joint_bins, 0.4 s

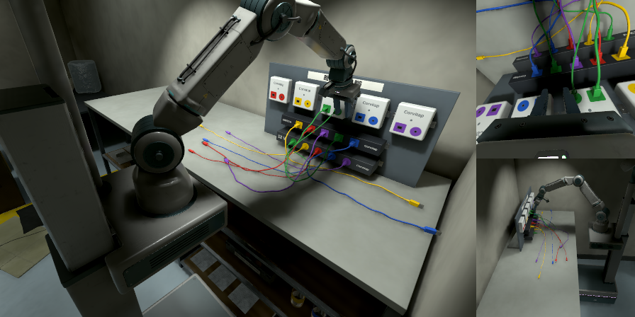R joints 25 39 20 78 -16 40 4, 733 -140 242, 42 -5 -91, 10 100 -1, 30. Torso joints 595. Base. Camera -162 -503 551, 60 62 -51, 72 -69 2

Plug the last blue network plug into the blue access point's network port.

132 119 91 166 118 83 183 69 128 128 128 128
